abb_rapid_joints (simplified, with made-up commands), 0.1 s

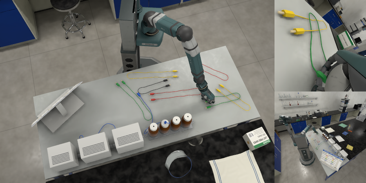R joints 45 57 96 -13 -23, 495 -439 -4, -11 -22 -97, 89 -46 1, 3, tips 18 35 105, 18 61 106, 7 44 65. Torso joints 661. Base. Camera 120 -1260 1943, -6 41 -91, 100 9 -3
MoveAbsJ [45.3,56.8,96.3,-12.8,-22.6], v10, fine, tool0;
g_MoveTo 2.6;
Set_thumb [18.4,34.8,105.2];
Set_index [18.2,61.3,106.0];
Set_middle [6.7,43.5,64.9];
Set_torso [661.4];
Set_base [0.0,0.0,0.0];

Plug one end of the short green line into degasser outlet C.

MoveAbsJ [44.7,57.0,98.0,-17.1,-34.1], v200, fine, tool0;
g_MoveTo 1.3;
Set_thumb [18.1,35.3,105.0];
Set_index [18.7,60.6,106.8];
Set_middle [6.6,43.5,65.3];
